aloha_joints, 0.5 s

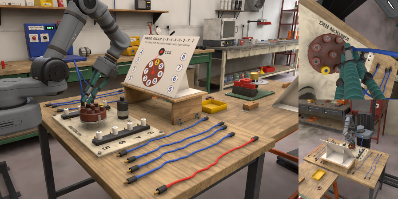R joints 21 -31 27 114 -12 88 80, 368 35 134, -57 13 -81, -79 19 58, 19. Torso joints 732. Base. Camera -46 -970 446, 58 76 -29, 79 -61 -1
[0.375, -0.541, 0.464, 1.987, -0.217, 1.528, 1.390, 0.15, 0.732, 0.000, 0.000, 0.000]

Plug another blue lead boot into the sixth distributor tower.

[0.372, -0.552, 0.459, 2.015, -0.207, 1.472, 1.419, 0.27, 0.732, 0.000, 0.000, 0.000]
